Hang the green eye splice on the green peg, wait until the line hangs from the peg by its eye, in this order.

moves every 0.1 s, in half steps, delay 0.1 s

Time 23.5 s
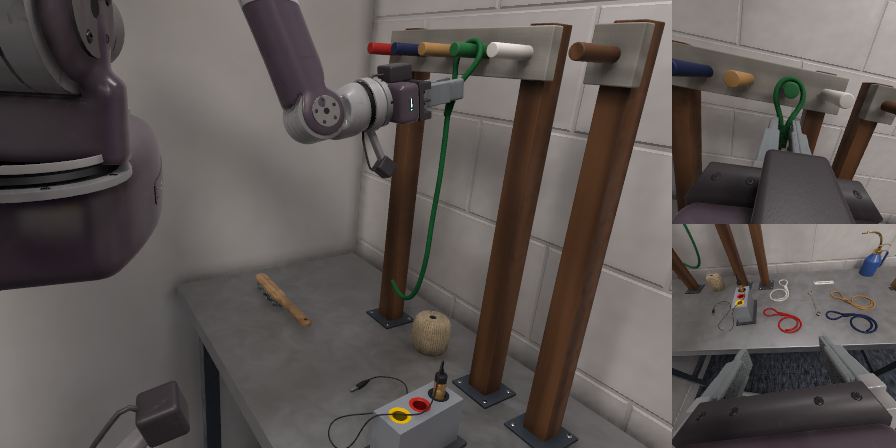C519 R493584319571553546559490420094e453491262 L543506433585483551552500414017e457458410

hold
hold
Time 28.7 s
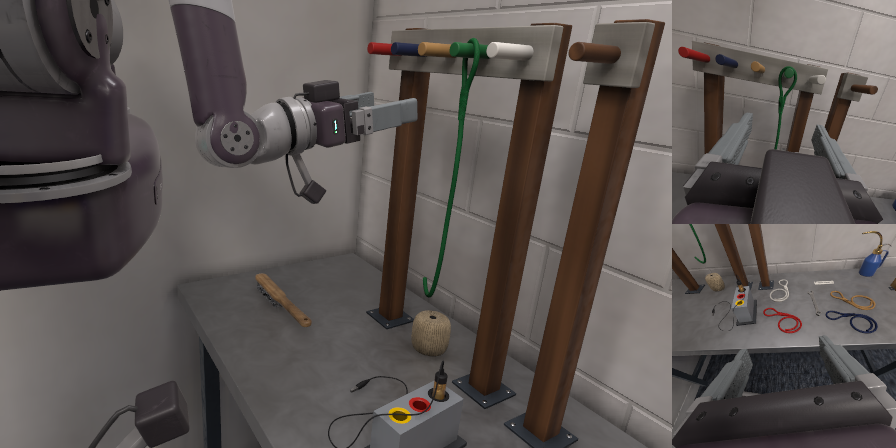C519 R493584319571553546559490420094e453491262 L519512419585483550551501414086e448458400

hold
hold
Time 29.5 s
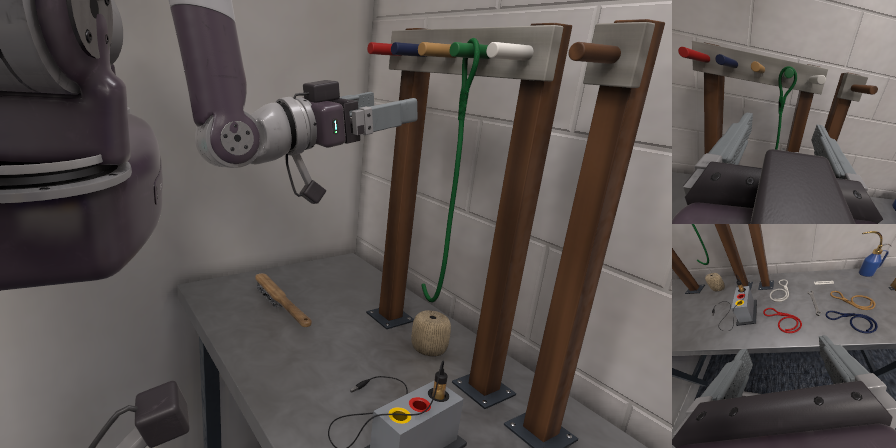C519 R493584319571553546559490420094e453491262 L519512419585483550551501414086e448458400

hold
hold
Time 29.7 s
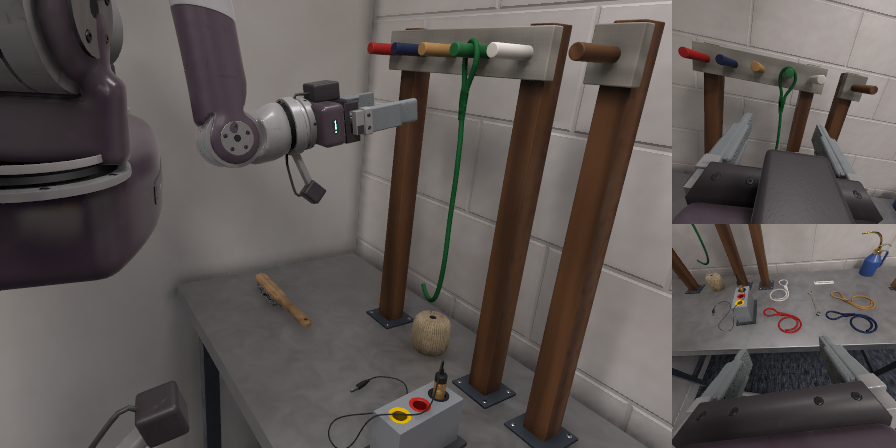C519 R493584319571553546559490420094e453491262 L519512419585483550551501414086e448458400

hold
hold
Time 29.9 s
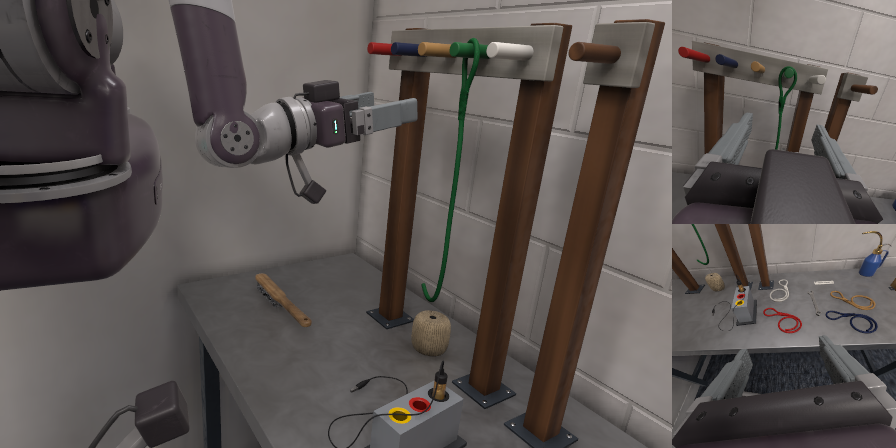C519 R493584319571553546559490420094e453491262 L519512419585483550551501414086e448458400

hold
hold
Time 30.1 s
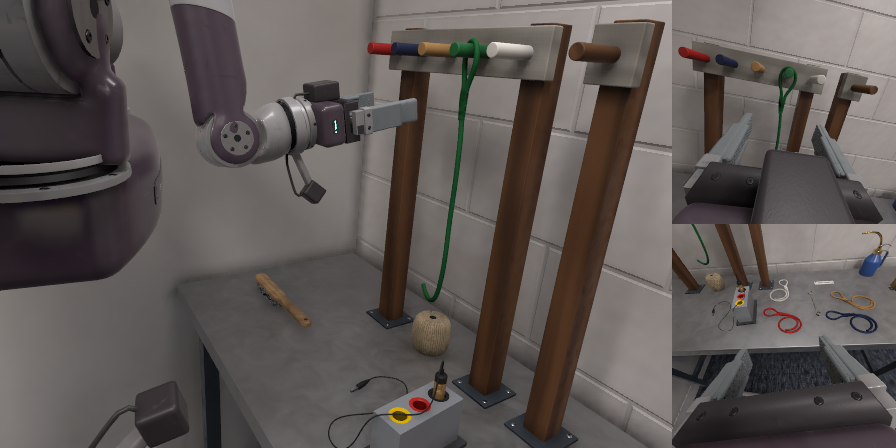C519 R493584319571553546559490420094e453491262 L519512419585483550551501414086e448458400

hold
hold
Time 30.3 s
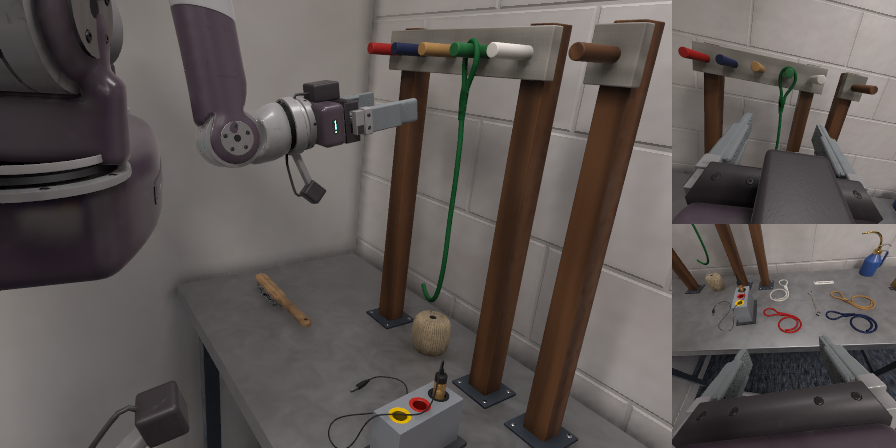C519 R493584319571553546559490420094e453491262 L519512419585483550551501414086e448458400

hold
hold
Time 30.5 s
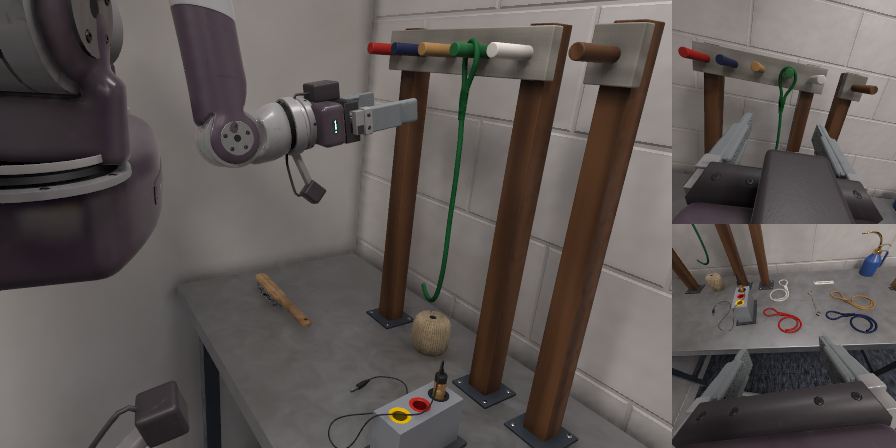C519 R493584319571553546559490420094e453491262 L519512419585483550551501414086e448458400

hold
hold
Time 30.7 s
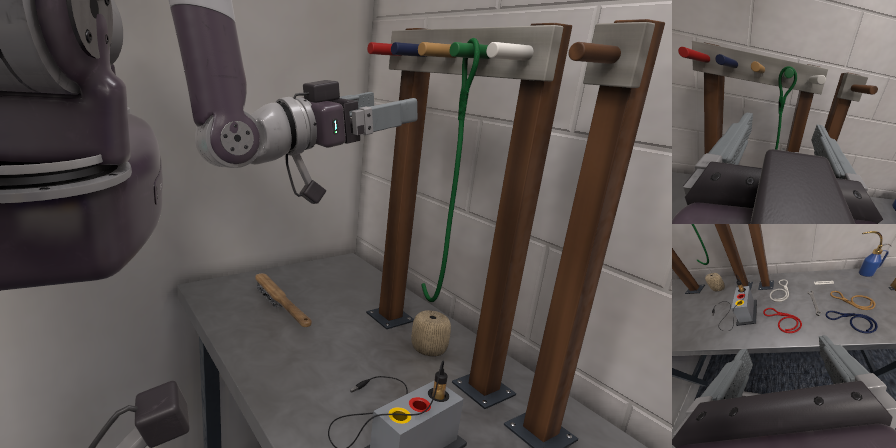C519 R493584319571553546559490420094e453491262 L519512419585483550551501414086e448458400

done
